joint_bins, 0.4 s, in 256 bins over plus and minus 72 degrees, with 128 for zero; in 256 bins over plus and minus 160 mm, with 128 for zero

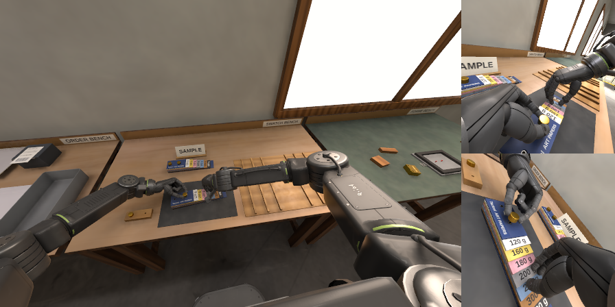R joints 69 25 -102 96 33 -48 62, 506 14 29, 2 2 -100, 84 55 2, 14, tips 13 26 105, 18 52 106, 4 53 106, -11 54 102, -23 55 92. L joints 52 44 -78 70 144 -50 -32, 499 122 52, -48 -68 -56, -81 58 -1, 5, tips 13 -27 105, 13 -53 106, 6 -37 55, -8 -35 49, -18 -34 44. Torso joints 798. Base. Camera 130 -14 626, 70 -12 -70, -17 -98 0

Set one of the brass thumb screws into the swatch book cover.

128 128 128 128 128 128 128 60 128 128 128 128 129 127 128 128 128 128 128 128 128 128 128 125 127 133 128 123 126 131 0 128 128 128 128 128 128 128 128 128 128 128 128 128 128 128 128 128 128 128
